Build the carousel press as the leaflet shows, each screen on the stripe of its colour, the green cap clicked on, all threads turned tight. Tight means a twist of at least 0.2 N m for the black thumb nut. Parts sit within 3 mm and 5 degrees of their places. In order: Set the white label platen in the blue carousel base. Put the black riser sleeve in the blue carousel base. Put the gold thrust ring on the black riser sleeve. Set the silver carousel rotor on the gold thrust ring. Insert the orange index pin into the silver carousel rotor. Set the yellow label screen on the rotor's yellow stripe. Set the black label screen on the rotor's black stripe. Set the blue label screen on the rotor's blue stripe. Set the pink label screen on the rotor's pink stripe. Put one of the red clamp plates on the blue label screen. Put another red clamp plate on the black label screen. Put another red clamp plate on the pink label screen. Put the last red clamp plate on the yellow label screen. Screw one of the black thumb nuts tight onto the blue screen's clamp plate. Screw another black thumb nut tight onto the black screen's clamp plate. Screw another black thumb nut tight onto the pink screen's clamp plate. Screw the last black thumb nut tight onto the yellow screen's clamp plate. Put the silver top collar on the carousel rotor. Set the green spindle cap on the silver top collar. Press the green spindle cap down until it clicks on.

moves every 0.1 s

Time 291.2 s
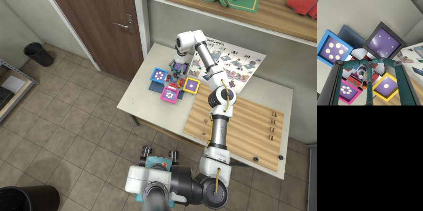C570 R529715394499600500597501476019t500485698i513506698m484508699e569649313

R499499496500525499500
R499499496500526499500i474500491
R499499497500526500500i473502491m520477489
R499499497500526500500
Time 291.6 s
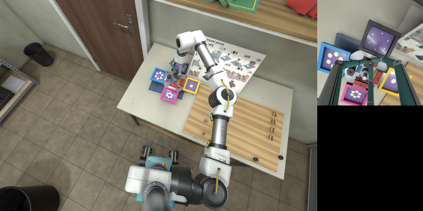C570 R529715394500600501586500450019t500485698i515503698m487511699e569649313

R499499497500524500500i472505491m517475489
R498499497499519500500m515473489
R498499497499514500500
R499498498500498500500m514472489
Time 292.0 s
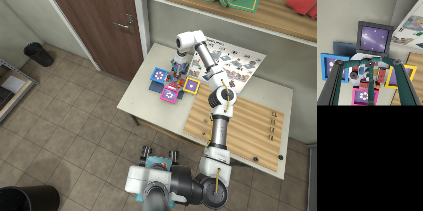C570 R529715394500600500573500432019t500485698i516502698m488511699e569649313

hold
hold
hold
hold
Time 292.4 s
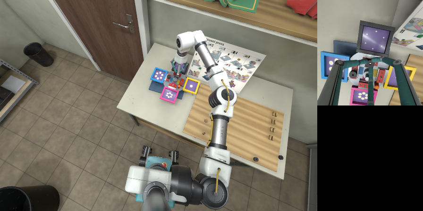C570 R529715394500600500577501436019t500485698i515503698m487511699e569649313

R498499498500509500500
R498499498500517500500
R498499498500524500500
R498498498500525500500
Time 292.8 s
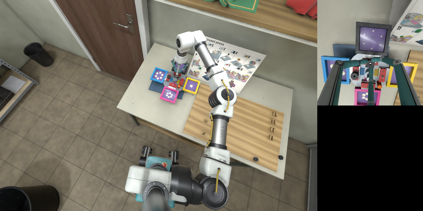C570 R529715394500600501567501426019t500485698i516501698m487511698e569649313

R499498498500493500500
hold
hold
hold
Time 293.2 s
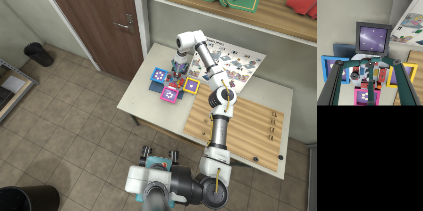C570 R529715394499600500571501430019t500485698i515502698m487511698e569649313

hold
R496498498500493500500t500507498i488499497m510489496
R495498499500485500500t500499500i500499500m501500500
R495497499500480500500i501501500m499500500
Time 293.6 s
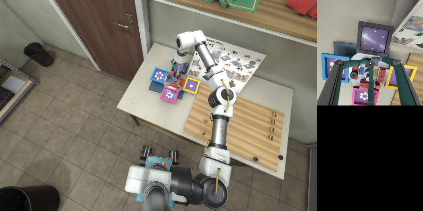C570 R529715394499600500576501435021t500484698i517501698m487512699e568649313

R496497499500479500500t500498500m498500500
R497497498500481500500t500498500i500501500m498500500
R498497498500485500500t500497500i500501499m498501500
R499497498500490500500t500499500
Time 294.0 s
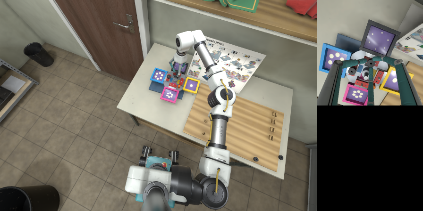C570 R528714394499600500588501453027t500481698i520504699m484512699e568649313

hold
R499498499
Ri498499499
hold
hold
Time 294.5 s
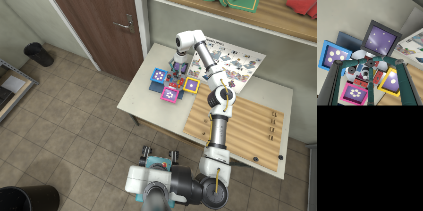C570 R528714394499600500590501457027t500481698i520504698m483513699e568649313

Ri498498499
hold
R499499499
R499500499i497499500
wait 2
R499499498
Ri498498499
hold
Rt500499500i499500499m498501500
R498498499
R498497499t500499500i499500500
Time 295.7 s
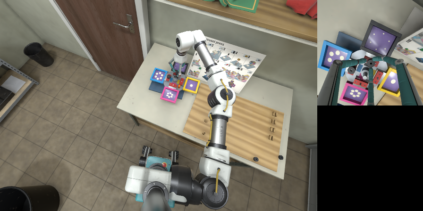C570 R528714394499600500590501457029t500480698i520504697m482514699e568649313

Ri499500500
hold
Ri499500500
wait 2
R500492497t500497501i501503501m498500500
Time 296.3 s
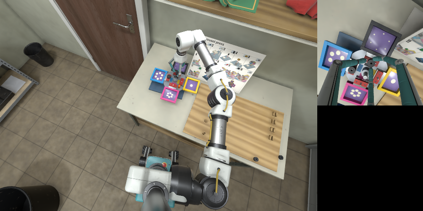C570 R528714394499600500590501457030t500480698i520505698m482514699e567648313

R503484493t500496501i502506501m497499500
R513477481t500496501i502507501
R525475467
R538483452
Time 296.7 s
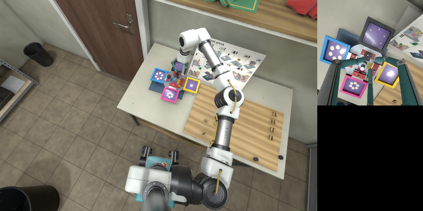C570 R534707388499600500590501457037t500476699i522512699m479513699e576646311

R547493442500499500500t500499500
R551502436500498500500m499500500
R552506433500497500500
R552507432499496500500
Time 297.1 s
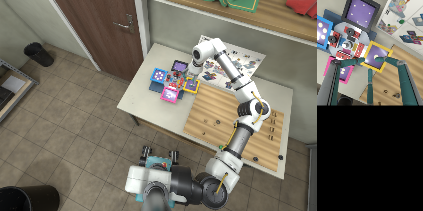C570 R550708368499600502591501459038t500475699i522512699m478513699e601648298

R551508433499495500500
R551508433498494499500
R551509433499494499500
R552508433499494499500
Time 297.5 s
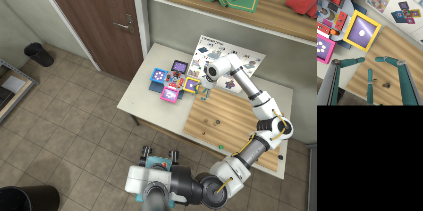C570 R568711346500600502594501465038t500475699i522512699m478513699e620651279

R552508434499494500500
R552508434499494500500
R552509434499494500500
R552508433499494500500
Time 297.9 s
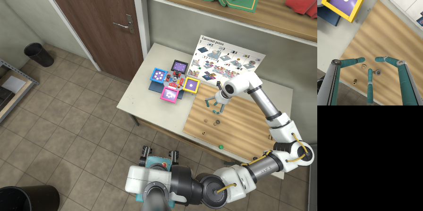C570 R583714328500600502596501471038t500475699i522512699m478513699e634653255

R552507434499494499500
R551508434499494499500
R551508434499494499500
R551508433499494500500
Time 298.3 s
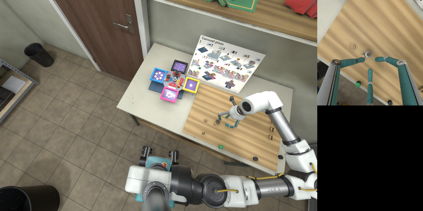C569 R603717304500600501598500479038t500475699i522512699m478513699e640654227

R552508433499494500500
R552508434499495500500e488496414
R552508434499495499500e482497417
R552508434500495499500e476499421
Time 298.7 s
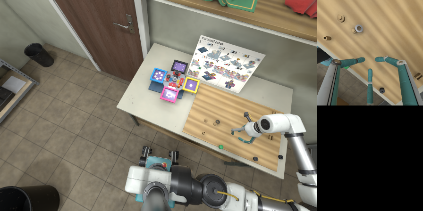C569 R620720283500600501599500485038t500475699i522512699m478513699e637652198

R552508434500495499500e472499425
R552508434e470499433
R551509435500497500500e469499441
R547513439e471499451
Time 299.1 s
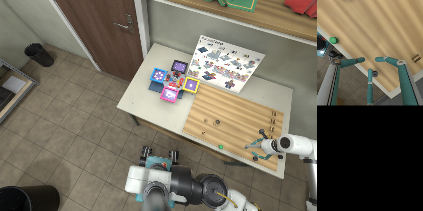C569 R638723262500600501599500489038t500475699i522512699m478513699e627652175

R541518446e475500462
R529520462e483501476
R517519477e491502488
R507513489
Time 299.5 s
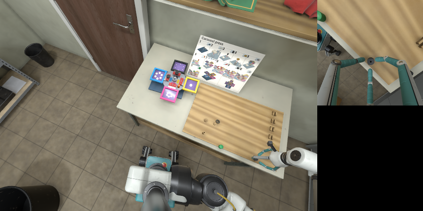C569 R648730250500600501599500490038t500475699i522512699m478513699e620652164

hold
hold
hold
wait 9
R499499500
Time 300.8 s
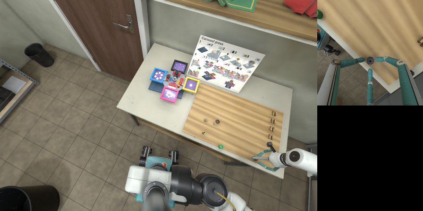C569 R648731250500600501599500490038t500475699i522512699m478513699e620652164

hold
hold
R499502502499501500500
R498505504499502500500
R498509504499502500500
